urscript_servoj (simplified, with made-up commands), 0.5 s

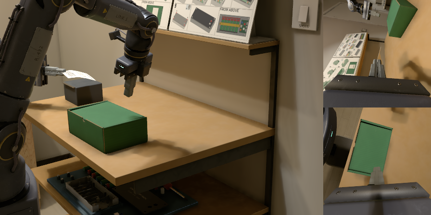R joints -23 27 -11 88 8 65 79, 482 -71 936, -1 38 -93, 93 33 13, 0. L joints 49 28 -2 102 70 88 -50, 451 344 927, 59 -80 -4, -6 0 -100, 0. Torso joints 394. Base. Camera -160 -1176 1287, 54 79 -30, 82 -57 -3
right: servoj([-0.3987, 0.4756, -0.1981, 1.5339, 0.1405, 1.1413, 1.3706])
right: rq_move(255)
left: servoj([0.8469, 0.4834, -0.0298, 1.7739, 1.2139, 1.5294, -0.8774])
left: rq_move(255)
set_torso([0.394])
set_base([0.000, 0.000, 0.0000])

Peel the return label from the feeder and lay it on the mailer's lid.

left: servoj([0.7272, 0.3307, 0.0356, 2.1485, 1.3421, 1.3066, -1.0201])
left: rq_move(254)
